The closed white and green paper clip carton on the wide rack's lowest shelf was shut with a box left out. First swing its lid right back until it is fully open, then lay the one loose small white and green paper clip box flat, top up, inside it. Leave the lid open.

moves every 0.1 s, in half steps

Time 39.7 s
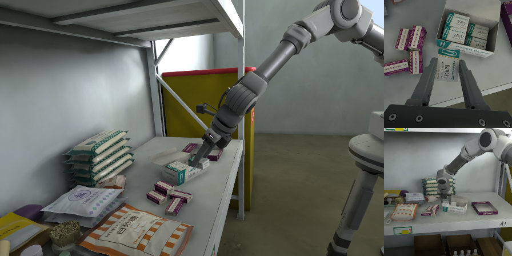C514 R501569411454581536562500579037e599468408

R466498544502534502500
R477502530502522502500
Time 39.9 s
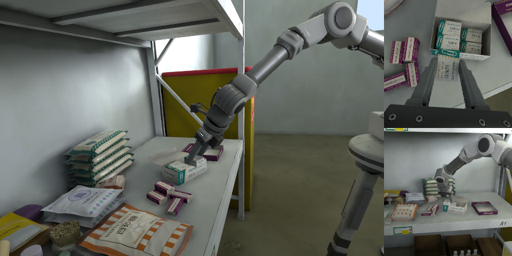C514 R498569415458581541570500571037e596473409

hold
R500498502500502500500
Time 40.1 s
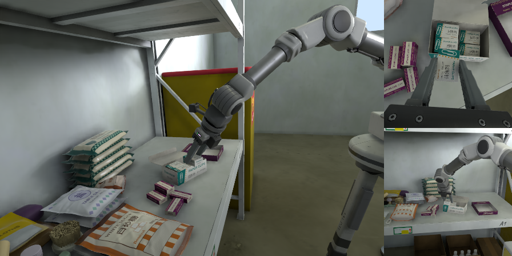C514 R497569416458580542571500570037e595475409

hold
hold
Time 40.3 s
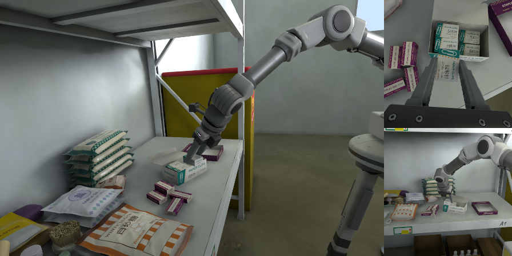C514 R497569416459581542572500570037e595475409

hold
R500504527
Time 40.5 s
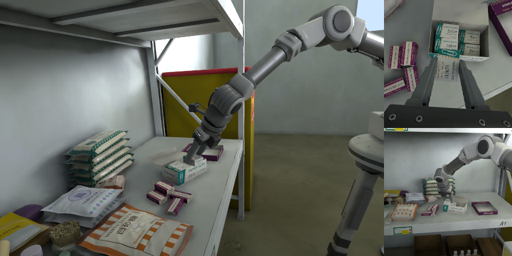C514 R497569416458581542572500570037e595475409

R503506554
R505506573
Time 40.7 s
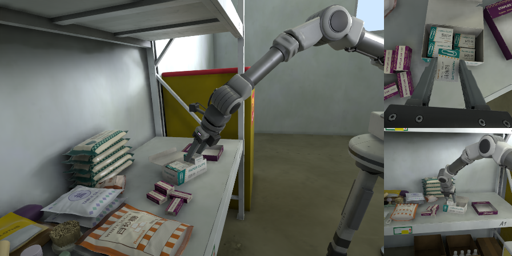C514 R498570423458581542572500570037e595475411

R505506573
R495514579
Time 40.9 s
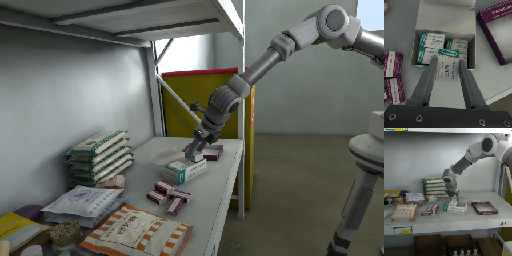C514 R498571430458581542572500570037e595473415

R484520581
R480530561
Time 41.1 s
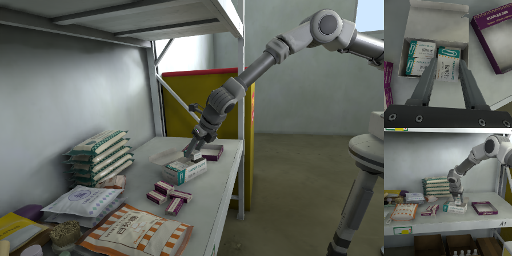C514 R496573438459581542572500570037e594475419

R484538533
R489540512
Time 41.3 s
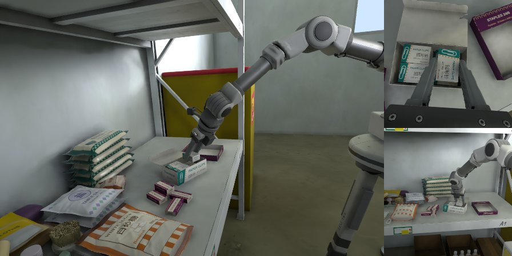C514 R495577440459581542572500570037e593479421

R492538507
R498532502
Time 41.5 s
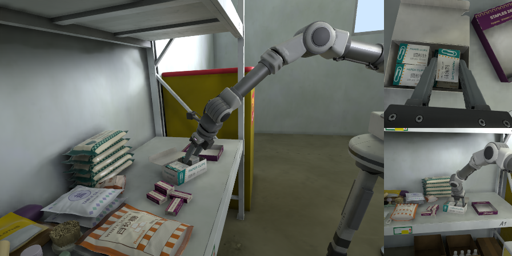C514 R494581441459581542572500570037e592482421

R498524500
R500514500
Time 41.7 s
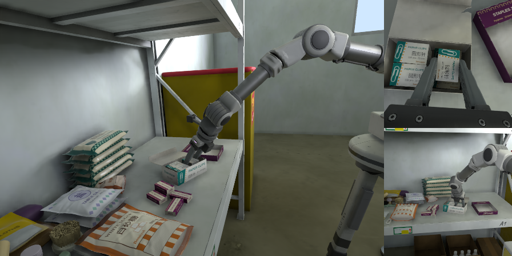C514 R494583441458581542572500570037e591484421

R500506500
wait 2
R500502500500500500510
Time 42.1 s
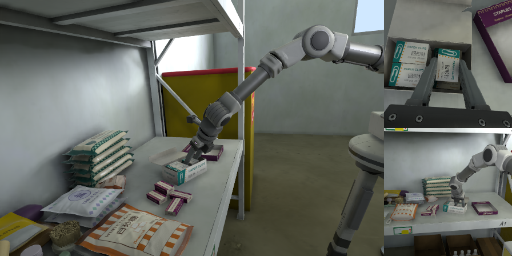C514 R494583441458581542572500570037e591484421

R500502500500500500507
hold
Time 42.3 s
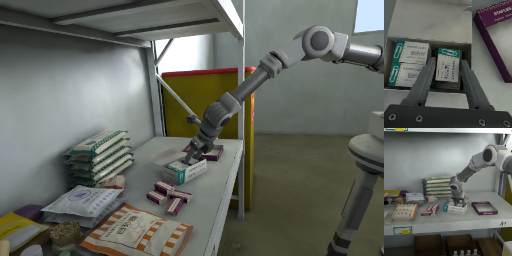C514 R494584441459581542572500570044e591484421

R500500500
R502490498
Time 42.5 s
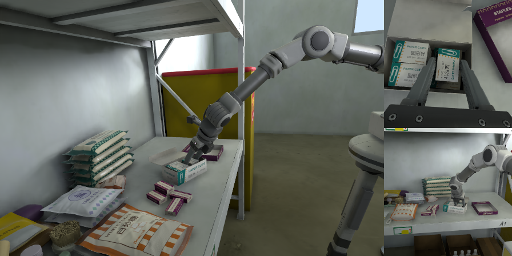C514 R494584441459581542572500570044e591484421

R506470493
R513442487
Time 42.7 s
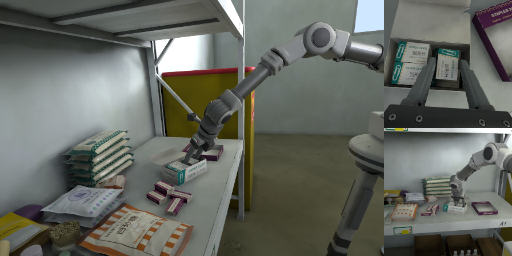C514 R495580440458580542571500570044e592482420

R522420476
R528416473500500500520
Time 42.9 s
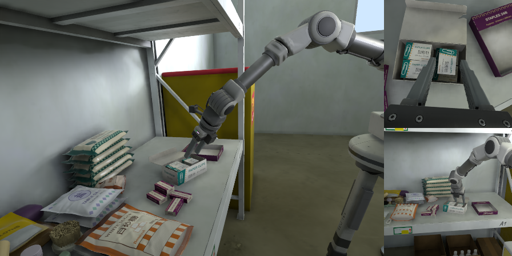C514 R497572438458580542571501570044e594476420

R527426471
R526440475
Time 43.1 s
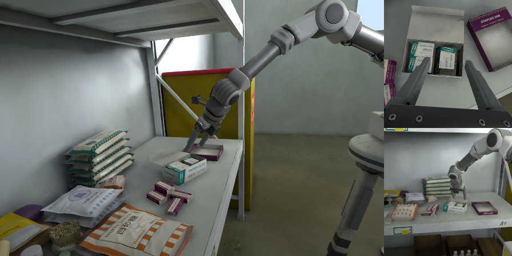C514 R500565435458580542571501570064e597469419

R524448476
R518458481
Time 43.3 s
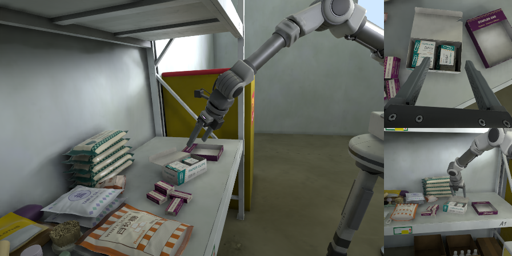C514 R502560433458580542571501570064e600464418

R510478490
hold
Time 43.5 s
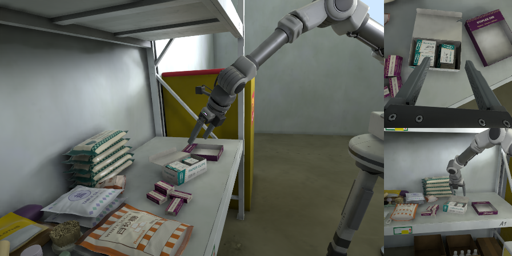C514 R503558432458580542571500570064e601462417

hold
hold
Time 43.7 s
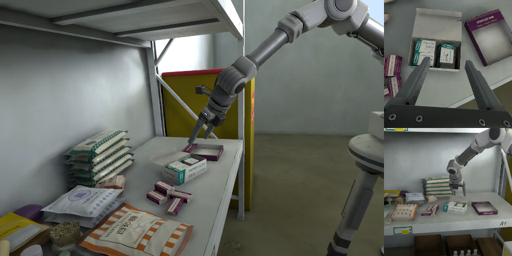C514 R503558432458580542571500570064e601462417

hold
hold
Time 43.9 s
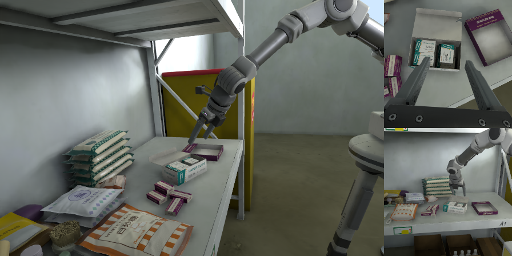C514 R503558432458580542571500570064e601462417

hold
hold
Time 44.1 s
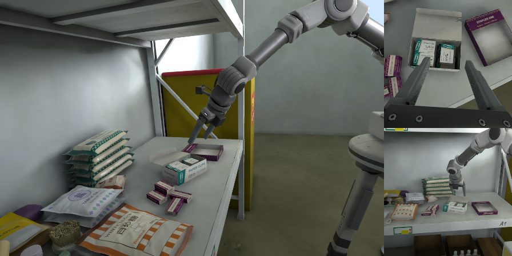C514 R503558432458581542571500570064e601462417

hold
hold
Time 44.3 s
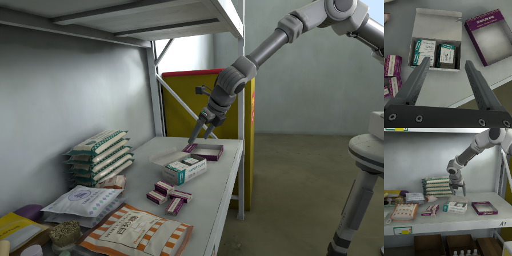C514 R503558432458581542571500570064e601462417

done
